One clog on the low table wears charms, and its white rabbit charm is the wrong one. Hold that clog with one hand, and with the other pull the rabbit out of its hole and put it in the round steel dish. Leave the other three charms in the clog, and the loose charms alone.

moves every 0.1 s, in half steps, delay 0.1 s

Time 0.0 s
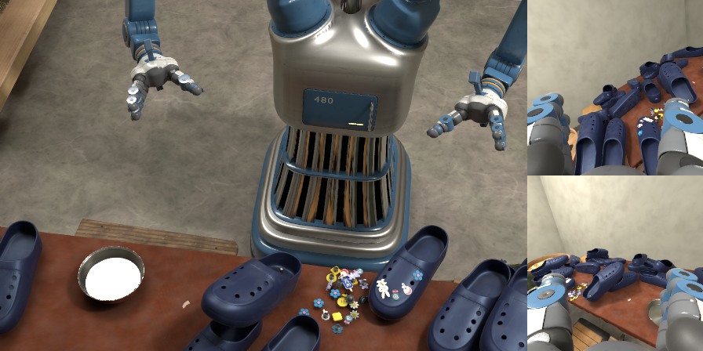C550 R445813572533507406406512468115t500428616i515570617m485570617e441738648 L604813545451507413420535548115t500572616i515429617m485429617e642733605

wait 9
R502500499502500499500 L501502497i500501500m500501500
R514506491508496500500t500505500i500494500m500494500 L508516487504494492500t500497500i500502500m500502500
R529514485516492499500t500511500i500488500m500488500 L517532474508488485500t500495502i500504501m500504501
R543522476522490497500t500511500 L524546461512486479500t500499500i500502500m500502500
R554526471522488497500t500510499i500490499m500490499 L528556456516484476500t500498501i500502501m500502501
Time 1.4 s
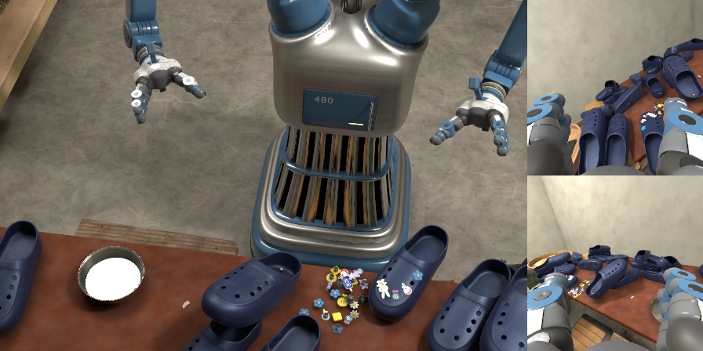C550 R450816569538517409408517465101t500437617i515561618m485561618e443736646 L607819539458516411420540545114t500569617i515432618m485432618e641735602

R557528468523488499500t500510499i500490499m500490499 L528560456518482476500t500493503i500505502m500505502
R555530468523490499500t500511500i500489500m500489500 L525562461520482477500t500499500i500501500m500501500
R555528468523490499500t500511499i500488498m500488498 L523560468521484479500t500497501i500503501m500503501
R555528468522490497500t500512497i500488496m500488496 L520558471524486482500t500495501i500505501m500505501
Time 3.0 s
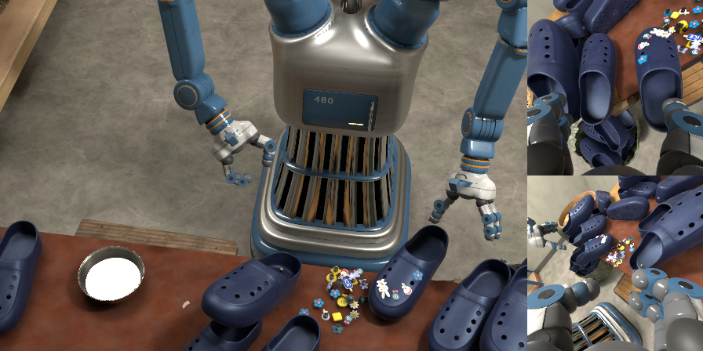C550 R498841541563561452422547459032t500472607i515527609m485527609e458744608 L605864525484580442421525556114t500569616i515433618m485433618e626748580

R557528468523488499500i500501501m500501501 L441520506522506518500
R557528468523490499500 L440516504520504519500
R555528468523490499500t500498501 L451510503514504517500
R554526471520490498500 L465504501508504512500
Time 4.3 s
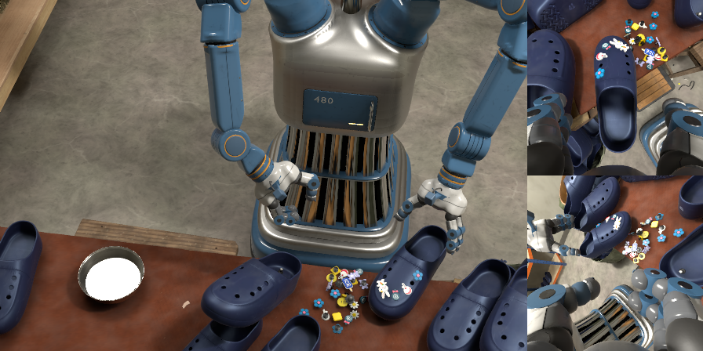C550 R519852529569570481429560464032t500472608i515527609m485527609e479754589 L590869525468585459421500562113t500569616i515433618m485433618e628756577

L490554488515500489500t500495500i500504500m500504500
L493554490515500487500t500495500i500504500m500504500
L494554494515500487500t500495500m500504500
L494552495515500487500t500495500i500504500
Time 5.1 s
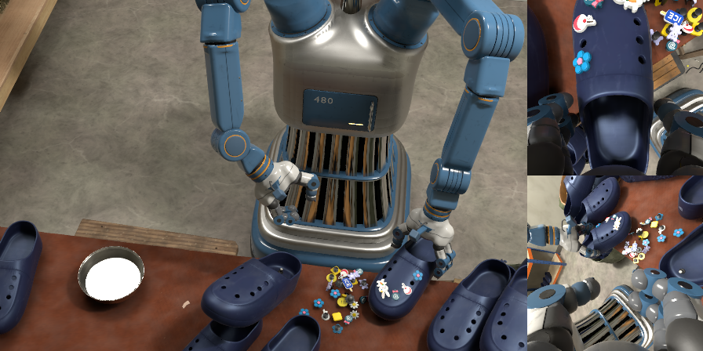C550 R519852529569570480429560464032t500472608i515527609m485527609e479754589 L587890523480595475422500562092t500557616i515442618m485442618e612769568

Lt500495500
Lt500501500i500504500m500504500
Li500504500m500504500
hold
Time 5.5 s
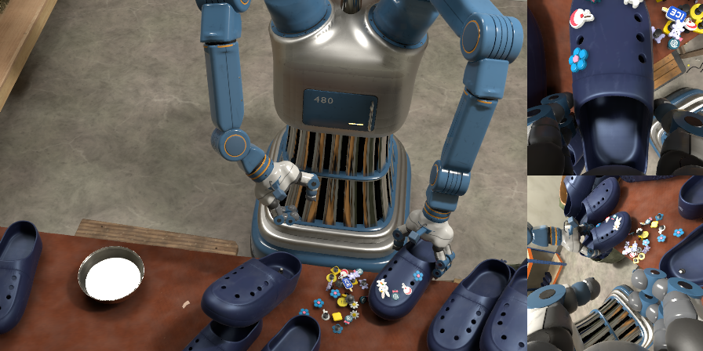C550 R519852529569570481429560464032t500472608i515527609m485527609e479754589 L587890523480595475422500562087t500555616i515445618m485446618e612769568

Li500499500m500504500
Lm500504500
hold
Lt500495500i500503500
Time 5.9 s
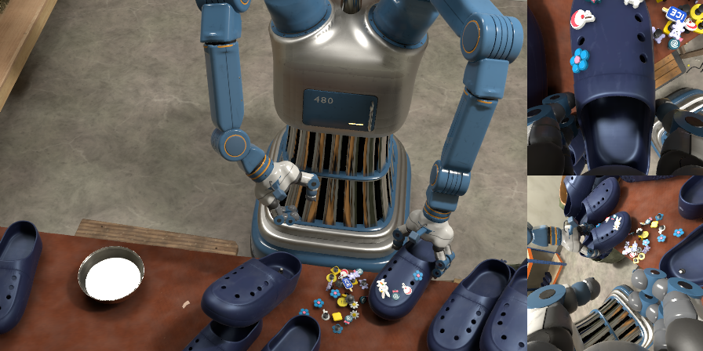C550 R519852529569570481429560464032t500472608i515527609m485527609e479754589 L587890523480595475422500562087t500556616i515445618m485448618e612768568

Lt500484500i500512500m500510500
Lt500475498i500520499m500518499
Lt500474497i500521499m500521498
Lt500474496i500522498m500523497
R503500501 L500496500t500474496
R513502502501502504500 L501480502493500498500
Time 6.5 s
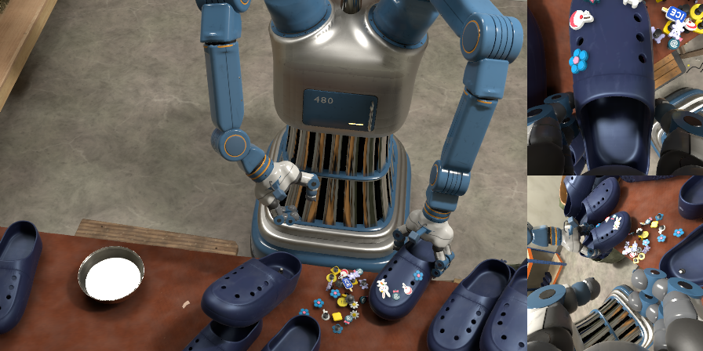C550 R519852529569570480429560464032t500472608i515527609m485527609e479754589 L587890523480595475422500562082t500553616i515448618m484449618e612768568

R526504502502502508500 L498464507484500495500
R537506503503502510500 L487452525481502493500
R545510505504500511500 L476448545481502493500
R550510505504500511500 L468464560481502493500e428450512
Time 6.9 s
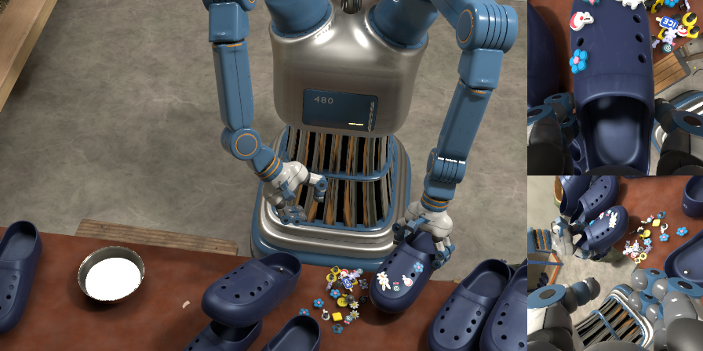C550 R525853530565574481425557466032t500472608i515527609m485527609e485752587 L585882526483592465422510562081t500552616i515448618m484449618e604757570

R550510505504502511500 L464482572481500493500
R549514502504502511500 L461490575481500493500
R546520500504502511500 L464492572484502495500
R542526500501502510500 L474494556486502496500
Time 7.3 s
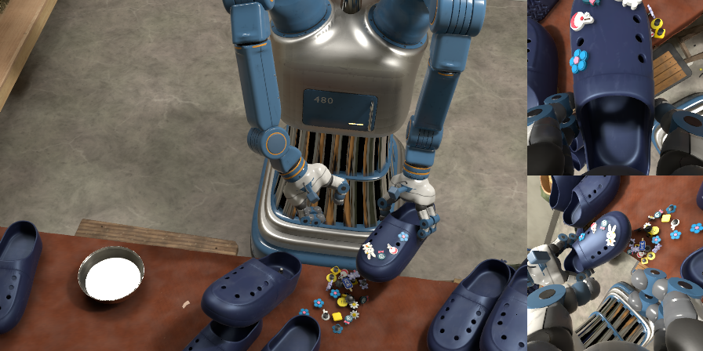C550 R536856530558580483420551468032t500472608i515527609m485527609e495752585 L577878542488587452424523560081t500552616i515448618m484449618e587753571

R537528497501502510500 L482496537491500497500
R524524497502502508500 L489498518495500497500
R514516498
R504506499501500502500 L501500502
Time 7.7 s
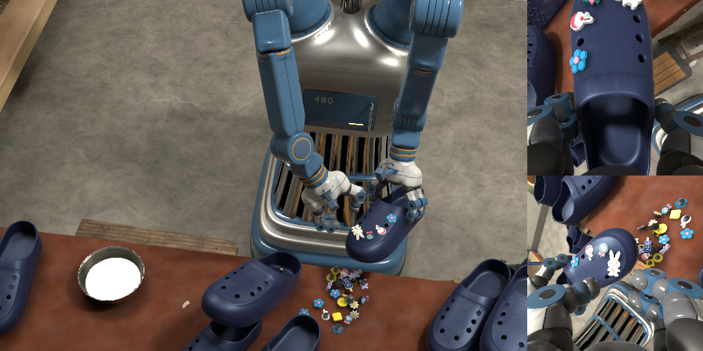C550 R543862530552584483417546470032t500472608i515527609m485527609e502755583 L574877548490584447425528559081t500552616i515448618m484449618e582754571

hold
hold
hold
R506506498498500501500
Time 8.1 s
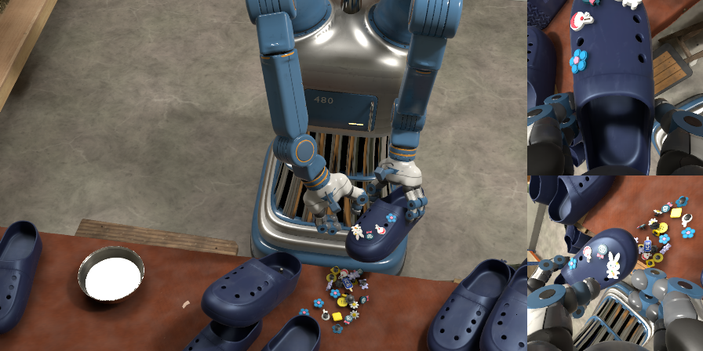C550 R543863529552584483416546470032t500472608i515527609m485527609e502755583 L574877548490584447425528559081t500552616i515448618m484449618e582754571

R513512496497500503500
R519518494
R520522492499502503500 Lm502523497
R519528492497502503500
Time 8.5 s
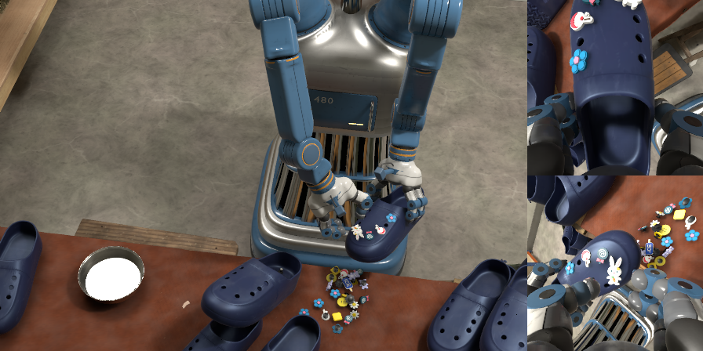C550 R547867528550585482415544470032t500472608i515527609m485527609e505758581 L574877548490584447425528559081t500552616i515448618m484449618e582754571

R515528493497500503500
R510522497499500503500
R506512498
hold
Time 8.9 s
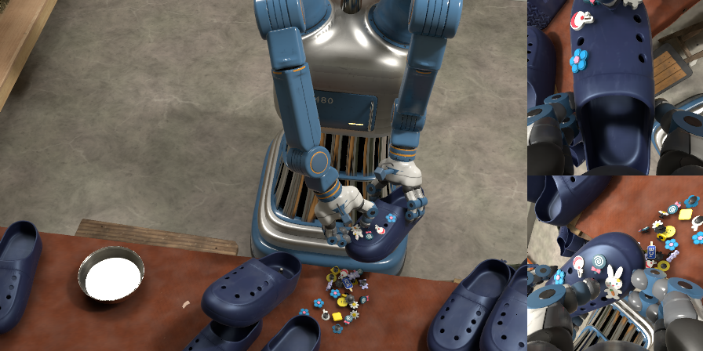C550 R549871527549585481415542469032t500472608i515527609m485527609e507762580 L574877548490584447425528559081t500552616i515448618m485449618e582754571

R500500500
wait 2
Rt500505500i500495500m500495500
hold
Rt500505500
Rt500505500i500495500m500495500
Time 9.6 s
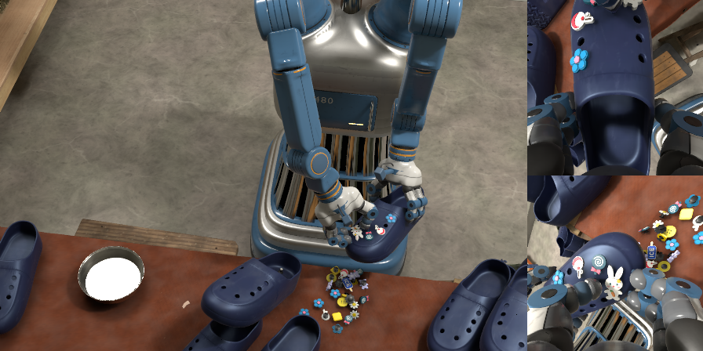C550 R549872527549585481415542469026t500475608i515524609m485524609e507763580 L574877548490584447425528559081t500553616i515448618m485449618e582754571

Rt500505500i500495500m500495500
Rt500505500i500495500m500495500
Rt500505500i500495500m500495500
Rt500505500i500495500m500495500
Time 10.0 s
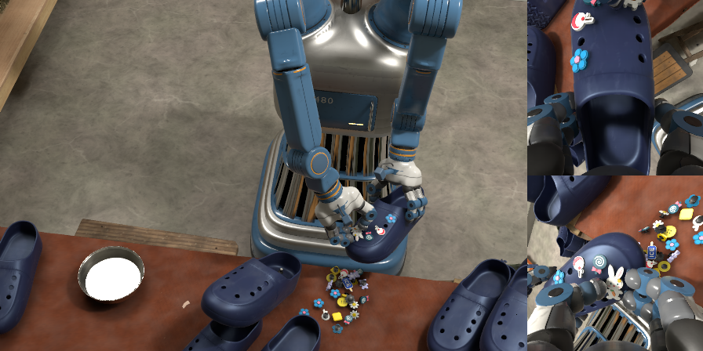C550 R549872527549585481415542469016t500480608i515519609m485519609e507762580 L574877548490584447425528559081t500553616i515448618m485449618e582754571

Rt500505500i500495500m500495500
Rt500505500i500496501m500494501
Rt500501499i500499499m500499499
R503500501t500502497i500497497m500498497
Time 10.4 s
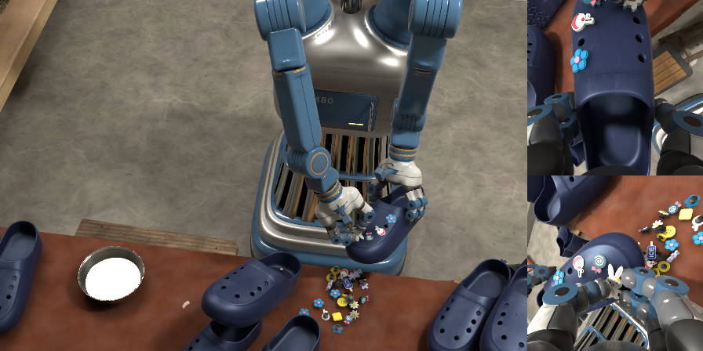C550 R549872527549585481415542469008t500484609i515516611m485515611e507762580 L574877548490584447425528559081t500553616i515448618m484449618e582754571

Rt500504497i500495497m500496497
Rt500506497
Ri500494497m500495498
Rt500507496m500495497
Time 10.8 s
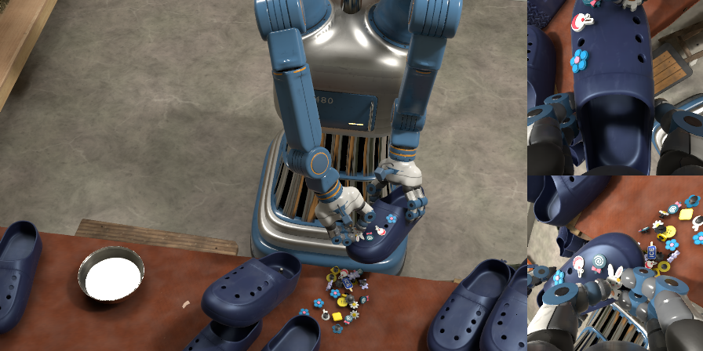C550 R549872527549585481415542469008t500484608i515516611m485515610e507763580 L574877548490584447424528559081t500552616i515448618m484449618e582754571

Ri500493496m500494497
hold
R501500502503500503500
R501498502505500509500t500508495i500492495m500494496
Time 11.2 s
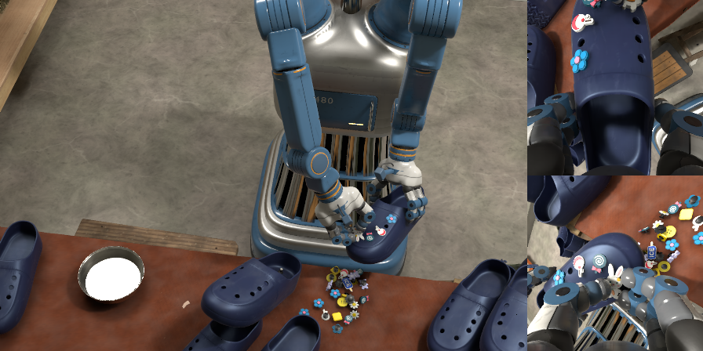C550 R549872527548586482414542470008t500484609i515516611m485514610e508762580 L574877548490584447425528559081t500553616i515448618m484449618e582754571

R501496502509498514500
R501494502511498515500t500509494i500491494m500493495
R501494502512498517500
R499494503510498518500t500509493i500490493m501492493
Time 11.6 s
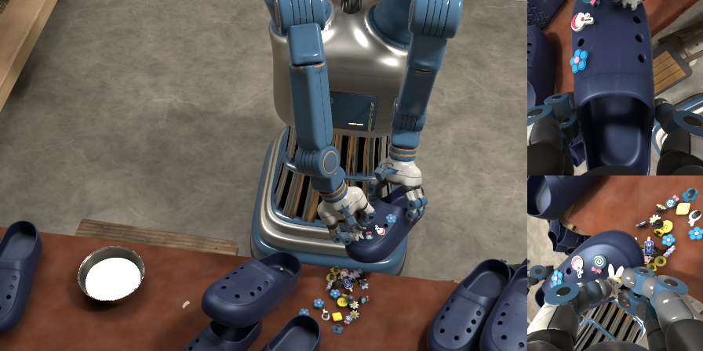C550 R549870527539591488411534471008t500485609i515516611m484515611e520761582 L574877548489584447425528560081t500553616i515448618m484449618e582754571

R499494503510498518500 L500498500498500501500
R499494503512498517500t500510492i500489493m501490492
R501494502512498517500
R501496502509498516500
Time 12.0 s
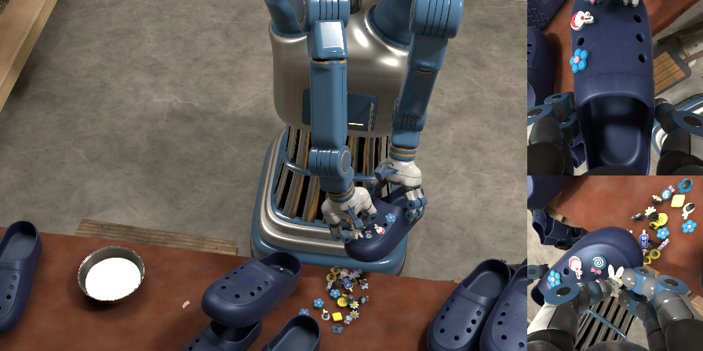C550 R549869527526596497407524473008t500485609i516516611m485515612e530762584 L574877549489584447425527560081t500553616i515448618m485450618e583754571

R501496502509498516500t500511491i500488492m501489490
R500496500509498516500
R500494500509498514500
R499494503509498514500t500511491i499487492m500488489
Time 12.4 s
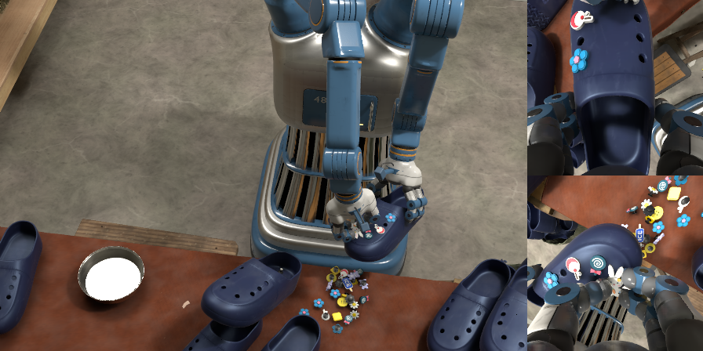C550 R549869527517599501405517473008t500485608i516516611m485515612e537765585 L574877548489584447425527560081t500553616i515448618m485449618e583754571

R499494503509498514500
R501496502509498514500t500512490i499487491m500487488
R501496502510500513500
R501496502510500513500
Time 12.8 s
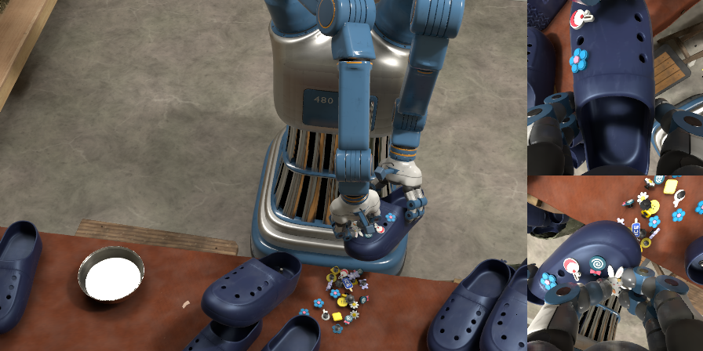C550 R549868527506599508404508474008t500485608i516516611m485515612e541768586 L574877548488584447425527560081t500553616i516448618m485449618e583754571

R501494502509498514500t500513489i499486490m500486487
R501496502508498512500
R501496502508498512500
R500496500510498513500t500514488m500485486
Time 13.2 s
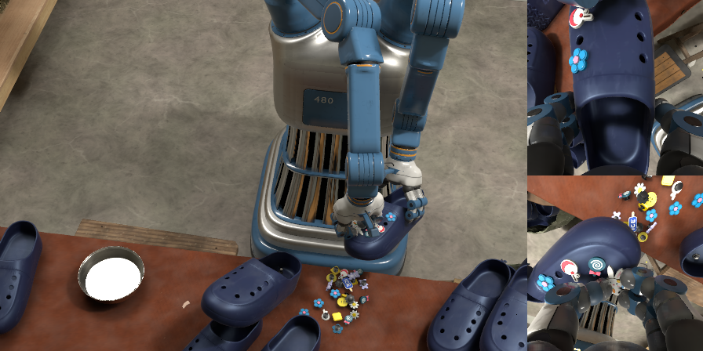C550 R550867527497599514404501473007t500485609i515514609m485515612e544773586 L574877548488584447425527560081t500553616i516448618m485449618e583754571

R500496500510498513500
R499496503508498512500
R501496502508498512500t500516486i500489493m500484485
R501494502508498512500
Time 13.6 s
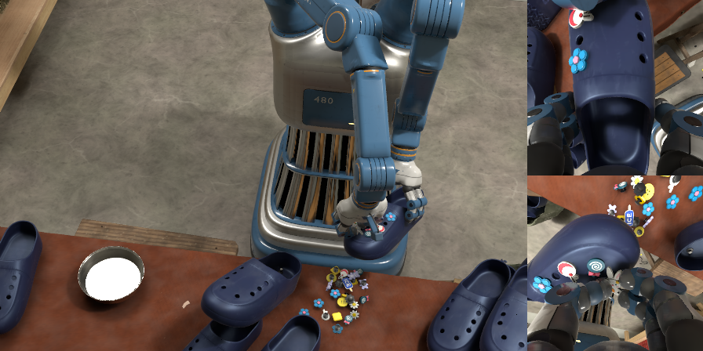C550 R550866527490598519404495472006t500485609i515513608m485514612e545779586 L574877548488584447425527560081t500553616i515448618m485449618e583754571

R499494503508500512500
R499492504507500510500 L500498500
R497490505504498507500t500517484i500491496m501489490
R495486506504500505500
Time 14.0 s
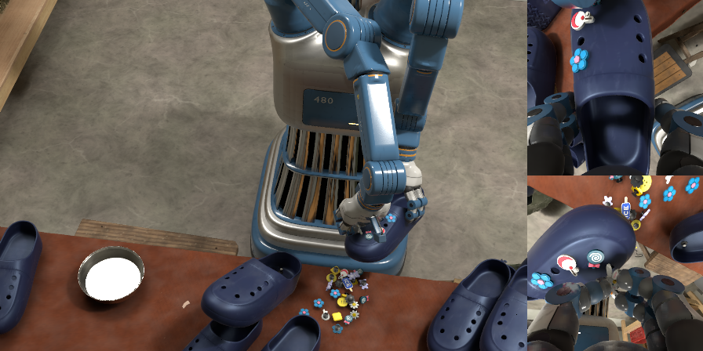C550 R549865528482596523405490471004t500484610i515510607m484510608e545783585 L574877548489584447425528560081t500553616i515448618m485449618e583754571

R492480509501500502500
R487474512497500497500t500518483i499493497
R488472514496500495500
R489478512498500494500
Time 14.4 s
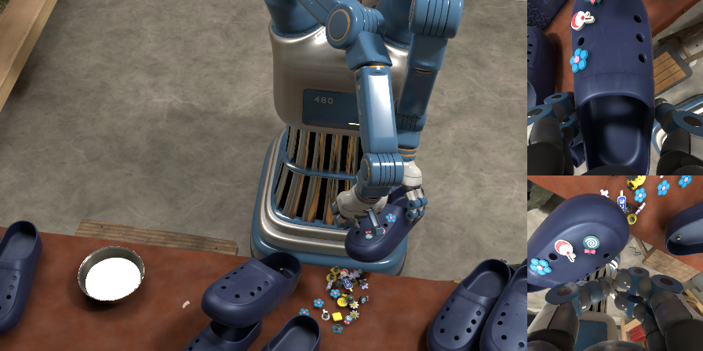C550 R547860530483596522405490471003t500484610i516510607m485510608e547774587 L574877548489584447425528559081t500553616i515448618m485449618e582754571

R492486507t500518481i499495497m501490491
hold
hold
hold
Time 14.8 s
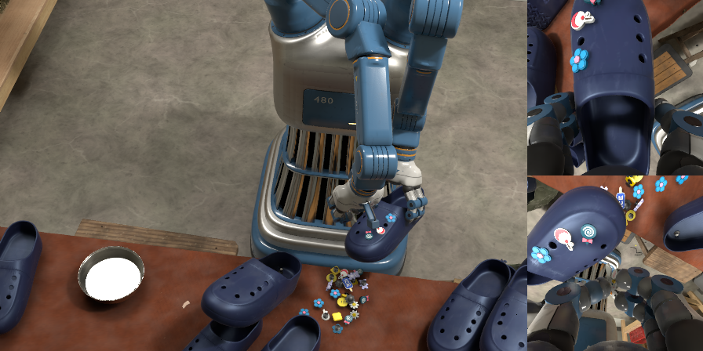C550 R546858531485596522405492471004t500484610i516510607m484510608e546771588 L574877548489584447425528559081t500553616i515448618m485449618e582754571

R475490499492508500500e502476506 L507500487507500502500
R444478496485516500500e497454511 L514502471512500505500
R419470494484518501500t500518480i499495498m501490492 L522502457514498506500
R401470493485518500500 L526502450514498506500
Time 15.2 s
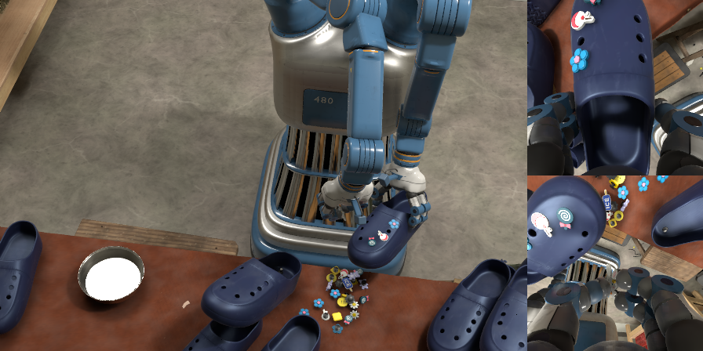C550 R533854530487598514402489483004t500484610i516510607m484510608e545763589 L578878541487588455423520561081t500553616i515448618m485449618e589753571

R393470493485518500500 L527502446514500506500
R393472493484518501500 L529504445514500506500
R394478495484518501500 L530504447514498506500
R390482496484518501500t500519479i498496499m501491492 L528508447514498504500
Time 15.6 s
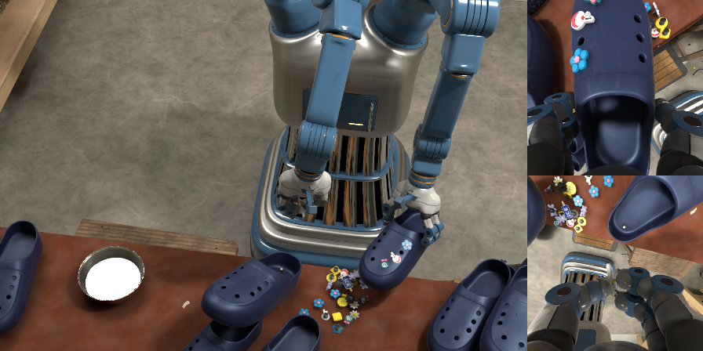C550 R509849528488599504401488498004t500484610i516510607m484510608e535753589 L584879529483592465422510562081t500553616i515448618m485449618e602755570

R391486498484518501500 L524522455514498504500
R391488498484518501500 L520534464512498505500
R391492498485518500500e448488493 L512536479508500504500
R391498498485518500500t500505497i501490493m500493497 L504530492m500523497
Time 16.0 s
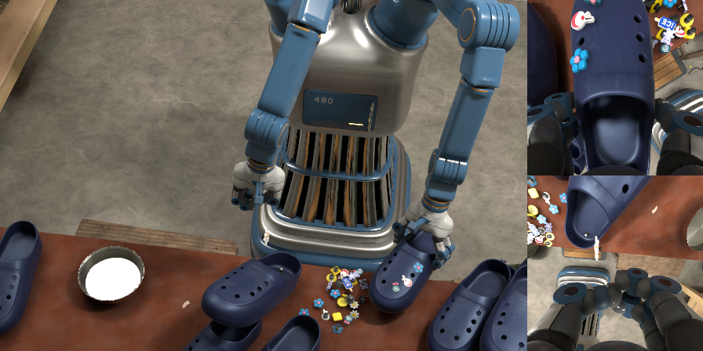C550 R488847528488599495401489511000t500497598i515508607m484505603e523749587 L587886523481594472422503562081t500553616i515448618m485449618e610764568

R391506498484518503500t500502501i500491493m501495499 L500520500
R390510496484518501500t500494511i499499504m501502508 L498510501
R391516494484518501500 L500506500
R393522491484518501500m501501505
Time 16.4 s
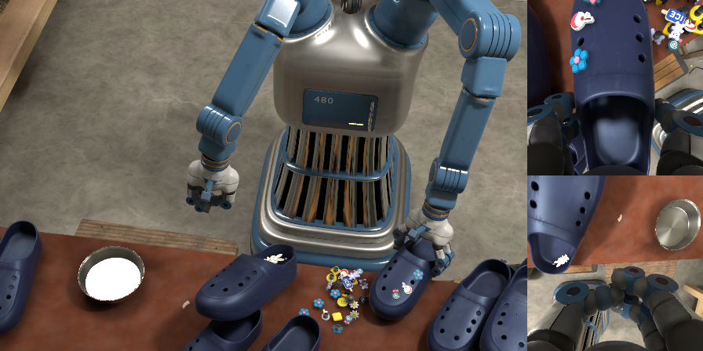C550 R464849527486598485404490526000t500495604i516506609m483506609e508750585 L587889523481594472422503562081t500553616i515448618m485449618e610768567

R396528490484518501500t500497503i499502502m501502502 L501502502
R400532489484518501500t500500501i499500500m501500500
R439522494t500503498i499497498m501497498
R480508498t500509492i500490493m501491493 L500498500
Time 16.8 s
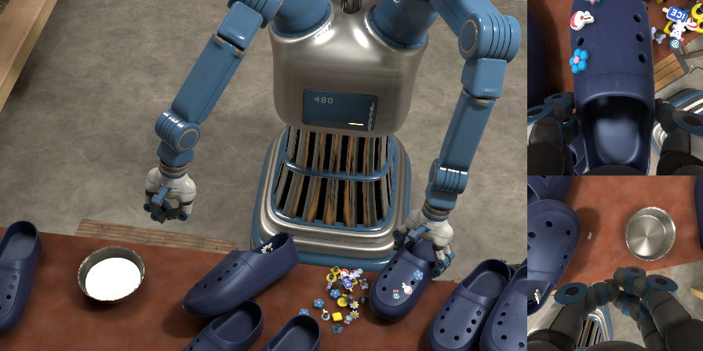C550 R444855525484596478408493538000t500494607i516507611m484507611e494756583 L587890523481594472422503562081t500553616i515448618m485449618e611768567

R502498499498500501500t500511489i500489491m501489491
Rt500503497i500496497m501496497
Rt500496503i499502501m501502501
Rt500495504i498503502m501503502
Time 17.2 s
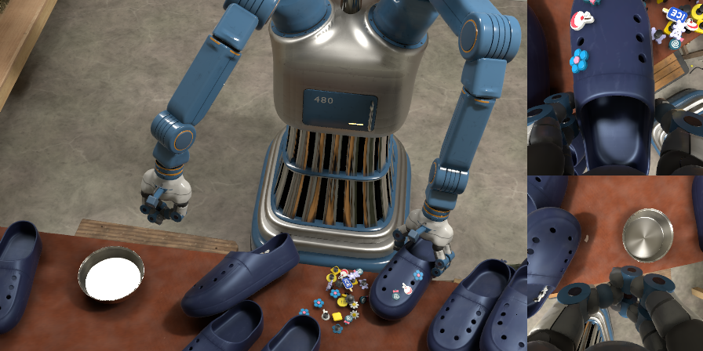C550 R444855524483596477408493538000t500496604i517504609m483504609e494756583 L587889523481594472422503562081t500553616i515448618m485449618e611768567

Ri498501501m501501501
Rt500498502
hold
hold
Ri499500500
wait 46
Rt500497503i499503502m501503502
Rt500486511i499511507m501514508
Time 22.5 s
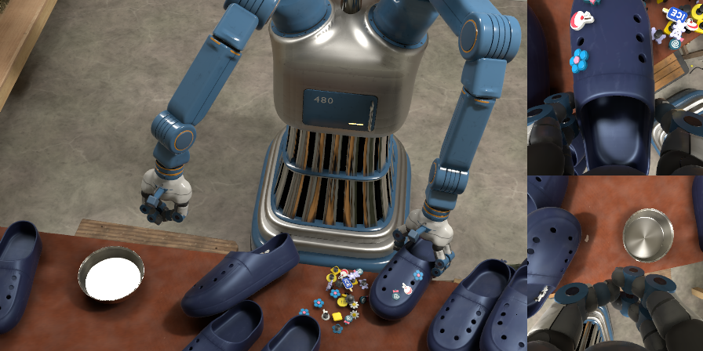C550 R444855524483596477408493538000t500493607i516506611m483506610e494756584 L587889523481594472422503562081t500553616i515448618m485449618e611768567

Rt500463516i499534513m501538513
Rt500444509i499557507m501551509
Rt500447501m501547503
Rt500466495i500535497m500533497
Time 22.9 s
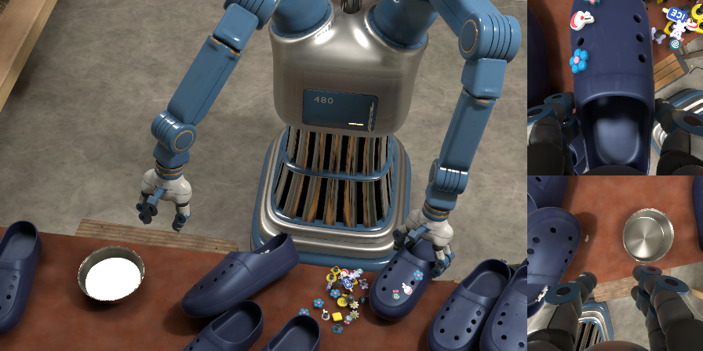C550 R444855524483596477408493538078t500448622i515549623m485548624e494756584 L587889523481594472422503562081t500553616i515448618m485449618e611768567

Rt500481494i500519496m500519496
Rt500491496i500513496m500514495
Ri500508497
R506500505498488507500 Lt500486500i500511500m501512500
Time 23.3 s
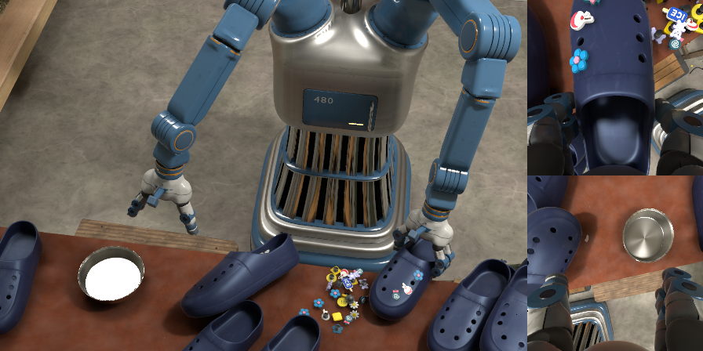C550 R444855524483596477408493538115t500430616i515569619m485568619e494756584 L587889523481594472422503562081t500553616i515448618m485449618e611768567

R516502510495464518500 Lt500501500i500501500m500501500
R528504514494446527500 Li500499500m500499500
R538504520494442529500 Lt500501500i500499500m500499500
R543506522494442529500 L500490500t500501500i500498500m500498500
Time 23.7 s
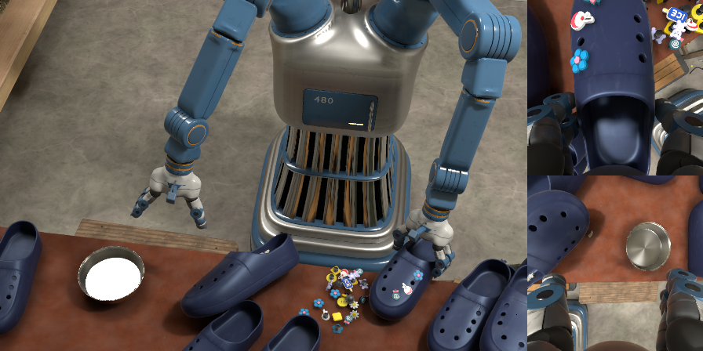C550 R450856527477591466403477505115t500429616i515570618m485571617e492748587 L587889522481594472422503562085t500555616i515446618m484448618e611768567

R544506522494442527500 L501472502t500502500i500497500m500497500
R544504522494442527500 L501454504t500509500i500491500m500491500
R543504522492442530500 L506440506i500492500m500491500
R544506520492442530500 L510434512
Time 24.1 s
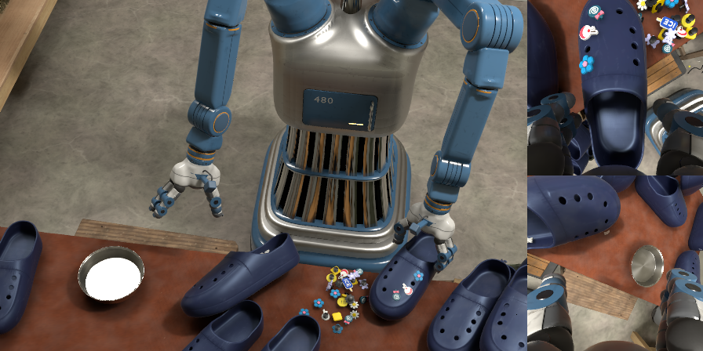C550 R460858532476584451417456466115t500429616i515571618m485571617e484743593 L588880523481594472422503562098t500561616i515440618m484441618e611760570

R546506519494442527500 L514432519
R545508517494442527500 L518436524
R544512514492442528500 L521440527
R543518510494442527500 L521448527
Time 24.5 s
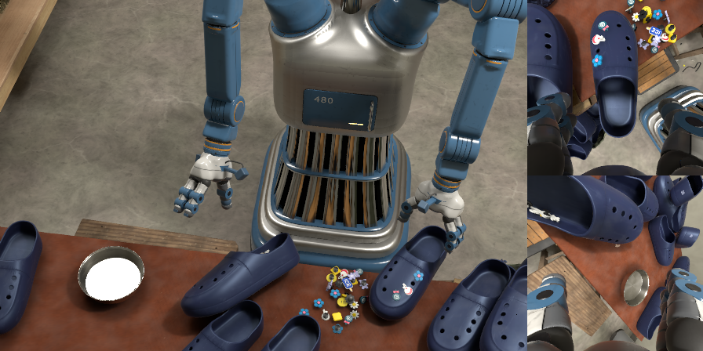C550 R471860536485575436456437436115t500429616i515571618m485571617e481744593 L592865529481594472422503562103t500564616i515438618m484438618e615747577

R541522504494444527500 L517460522
R541524498494444527500e514530477 L513476515
R539526492492442528500e518534476
R536530487492442530500e512538477
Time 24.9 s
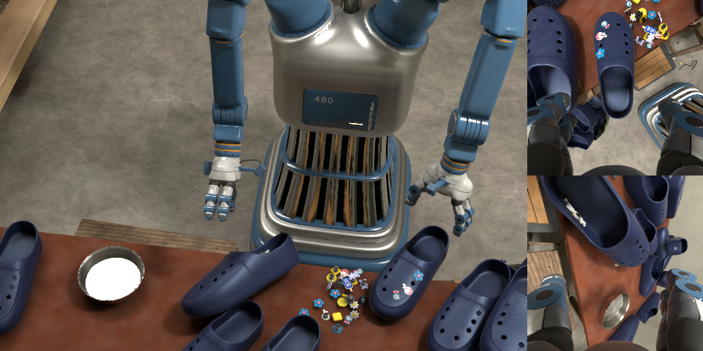C550 R480866535499570429501429430115t500429616i515571618m485571617e483751589 L594861531481594472422503562103t500564616i515438618m484438618e617741581

R528532483494442529500e508540479
R524532478494442527500
R523532474494442527500
R518528478494456523500
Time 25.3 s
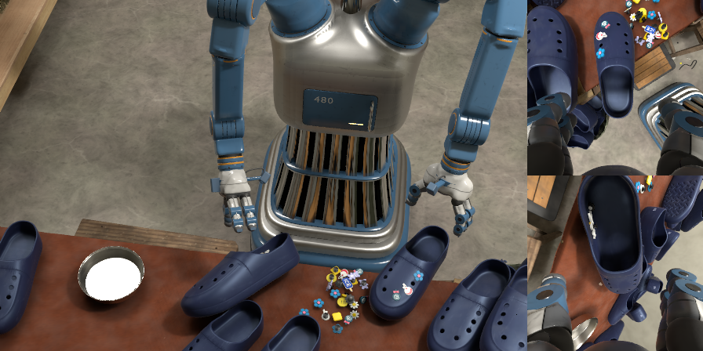C550 R485872531514568428540430441115t500429616i515571618m485571617e485759584 L594861531481594472422503562103t500564616i515438618m484438618e617741581

R512520484497480511500
R508510491
hold
hold
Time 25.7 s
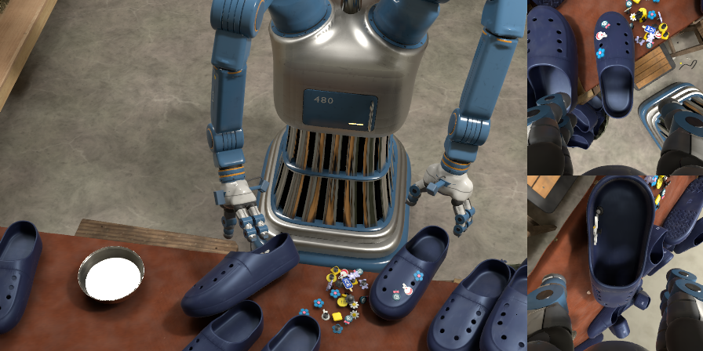C550 R486875528517568429548431446115t500429616i515571618m485571617e486763583 L594861531481594472422503562103t500564616i515438618m484438618e617741581

hold
R500500500
R501502497t500501500i500497500m500497500
R505512484502500499500t500505500i500495500m500495500
R509522468504500499500
R510532459t500505500i500496500m500496500
